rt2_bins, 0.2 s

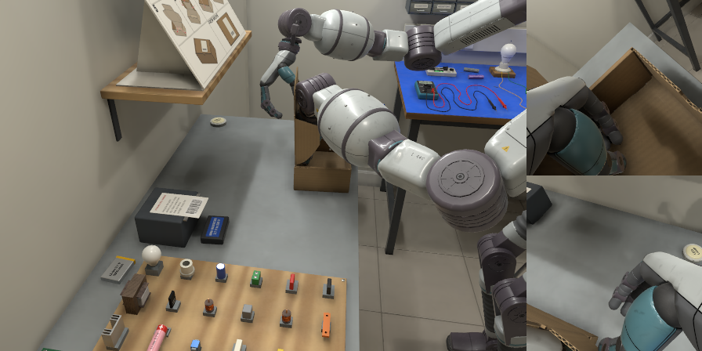R 759 -161 923, -46 39 -80, 89 16 -43, 44, tips 22 27 153, 29 91 155, 6 92 154. L 686 -56 824, 17 11 -98, -4 99 10, 12, tips 21 -40 154, 29 -71 153, 6 -73 154. Base. Camera 626 1035 1467, 14 -82 -55, -99 -17 -1

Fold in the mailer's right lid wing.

0 116 128 130 142 123 118 156 128 128 128 128 128 128 128 128 128 128 128 128 128 128 128 222 128 128 128 128 126 128 128 128 128 128 128 128
